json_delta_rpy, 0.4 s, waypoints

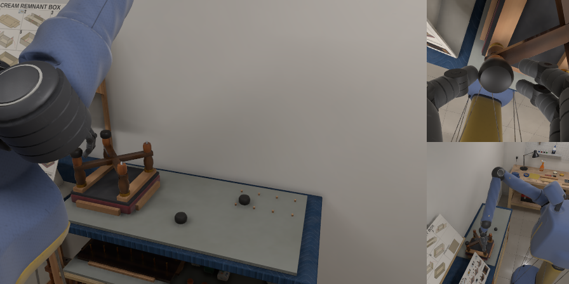R 606 161 230, -1 -1 -100, 30 -95 1, 51, tips 0 -37 176, 15 36 178, -15 36 178. Base. Camera -352 -666 801, 87 27 -41, 30 -95 1

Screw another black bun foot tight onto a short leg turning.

{"arm": {"position": {"x": 0.4, "y": -0.3, "z": 0.5}, "rotation": {"roll": 0.5, "pitch": 0.1, "yaw": 26.4}, "grip": 0.25, "thumb": {"thumb_x": 0.0, "thumb_y": 9.6, "thumb_z": -2.0}, "index": {"index_x": 0.0, "index_y": -7.4, "index_z": -1.0}, "middle": {"middle_x": 0.0, "middle_y": -7.4, "middle_z": -1.0}}}
